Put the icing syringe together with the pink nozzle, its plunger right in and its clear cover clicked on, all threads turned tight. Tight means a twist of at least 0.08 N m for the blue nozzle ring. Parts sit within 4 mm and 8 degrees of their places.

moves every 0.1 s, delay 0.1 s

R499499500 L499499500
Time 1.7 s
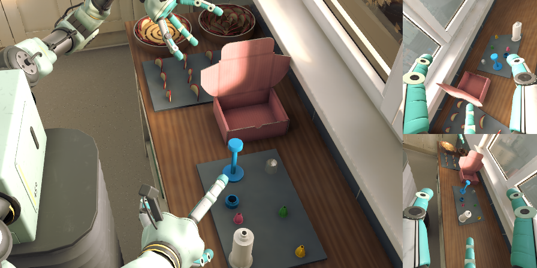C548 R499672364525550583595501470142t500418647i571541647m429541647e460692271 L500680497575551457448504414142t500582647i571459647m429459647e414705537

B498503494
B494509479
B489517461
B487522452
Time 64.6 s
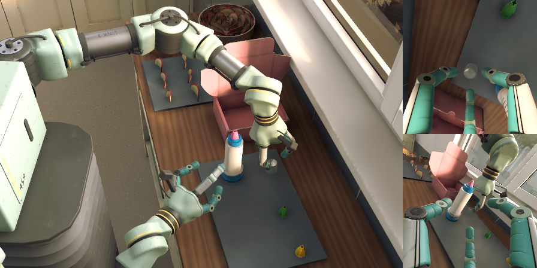C548 R509731428559506581581500441076t500454647i540523647m461523647e431756332 L550750459519598500460507409051t500533647i529483647m471484647e483676496

L502519499500500512500
L500512499499500506500
L498507500
R498498500 L498503500500500501500
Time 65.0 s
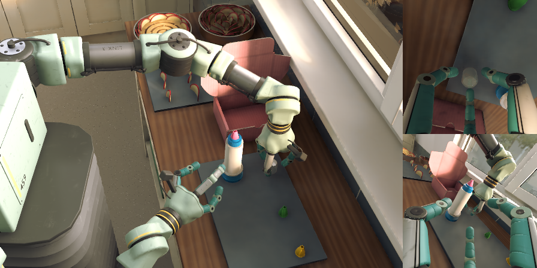C548 R509731427559506581581500441076t500454647i540523647m461523647e431756332 L552758459500600500460500409051t500533647i529483647m471484647e487681483

hold
hold
hold
hold
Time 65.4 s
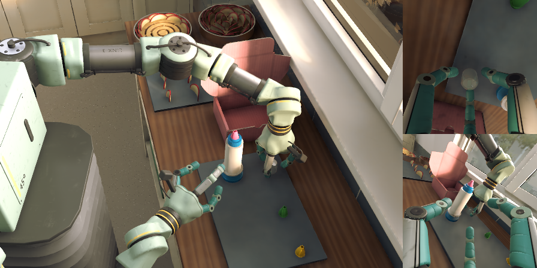C548 R509731427559506581581500441076t500454647i540523647m461523647e431756332 L552759459499600500460500409051t500533647i529483647m471484647e487682481

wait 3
L498498500
hold
hold
Lt500495500i496503500m505502500
L498498500500499500500
Lt500495500i496503500m505502500
L498498500500498500500t500495500i495503500m505503500
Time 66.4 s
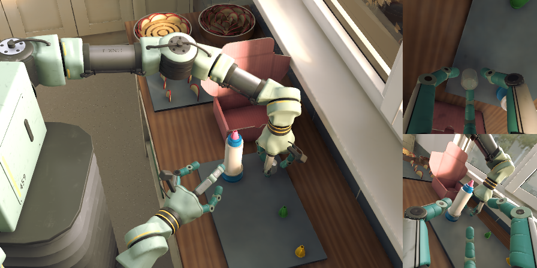C548 R509731427559506581581500441076t500454647i540523647m461523647e431756332 L552759459499600500460500408044t500530647i526485647m474485647e487682481

L498498500500498500500t500495500i495502500m505503500
L498498500500498500500t500495500i495502500m505503500
L498498500500498500500t500495500i495503500m505503500
L498497500500498500500t500495500i496503500m505503500
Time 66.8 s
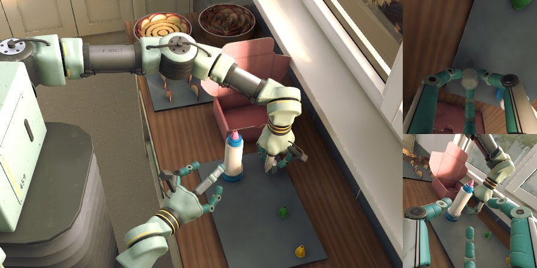C548 R509731427559506581581500441076t500454647i540523647m461523647e431756332 L552759459499600500461500408033t500524647i521488647m479488647e487682481

L498490500500498500500t500499499i499501499m502501499
L497479499500498500500t500492496i489506494m511507494
L495462499500495499500t500484492i479512488m521512488
L492447499500492499500t500479489i473515483m526515483
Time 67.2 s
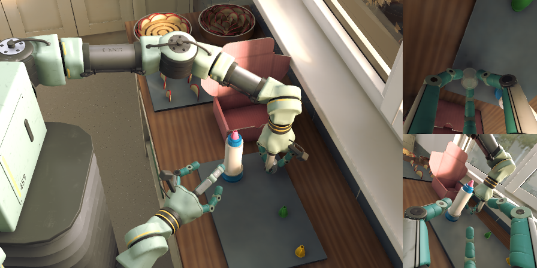C548 R509731427559506581581500441076t500454647i540523647m461523647e431756332 L552757459499600500463499407028t500522646i519489647m481489647e487681482

L487436499500489500500i475515485
L482430498500488500500
L477429497500486501500
L472429496500485500500
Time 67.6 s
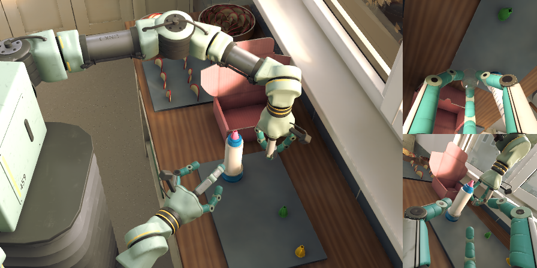C548 R509730428558506581581500441076t500454647i540523647m461523647e431756332 L549740459500600500473500404026t500521645i518489646m482490646e485670488

L466432495500484501500
L461435495501484500500
L455441494501484501500
L452451493500485501500
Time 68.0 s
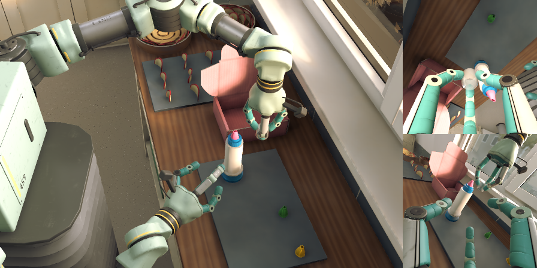C548 R509731427558506581581500441076t500454647i540523647m461523647e431756332 L540719457500600500488500401026t500521645i518489646m482490646e481656496

L456472494500486501500
L464493495500489500500
L476508497500492500500
L487512498500495500500
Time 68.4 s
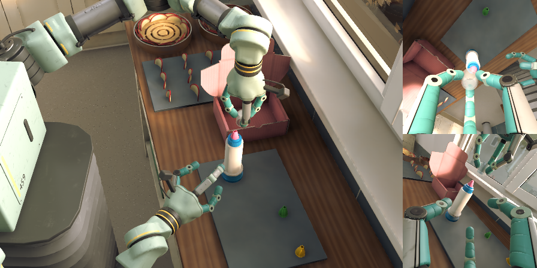C548 R509730427558506581581500441076t500454647i540523647m461523647e431756332 L527708456500600500504500400026t500521645i518489646m482490646e475648504

L494510499
L497506499500499501500
hold
hold
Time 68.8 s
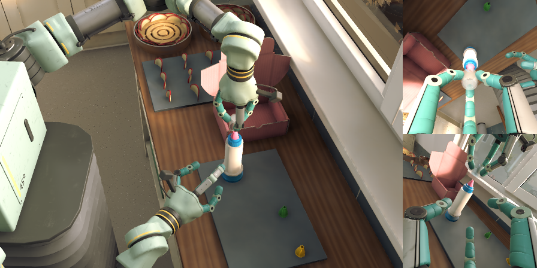C548 R509731428559506581581500441076t500454647i540523647m461523647e431756332 L524712456500600500508500400026t500521645i518489646m482490646e475650506

L499499499
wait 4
L499499499
hold
hold
L500500498500500501500
L500502498
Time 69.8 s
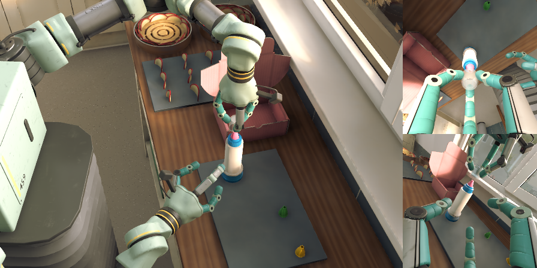C548 R509731428559506581581500441076t500454647i540523647m461523647e431756332 L524712455499600500508500400026t500521645i518489646m482490646e475651505

L498506498499501496500
L495510499499501489500
L492513500498501482500
L491514500498500480500
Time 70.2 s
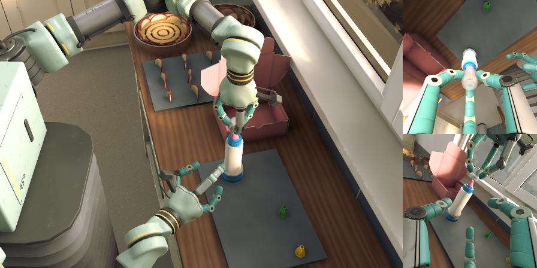C548 R509731427559506581581500441076t500454647i540523647m461523647e431756332 L524714455502600499507499400026t500521645i518489646m482490646e474652507

L492513500498500484500
L495510499
L499507498
L501504498
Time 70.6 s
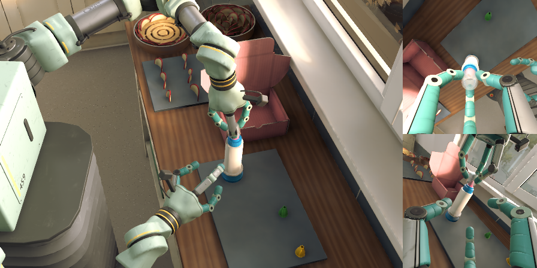C548 R508730428558506581581500441076t500454647i540523647m461523647e431756332 L522719455519598497507496400026t500521645i518489646m482490646e471656514

L502502498
L502500499
L502499499
L502499500501500501500
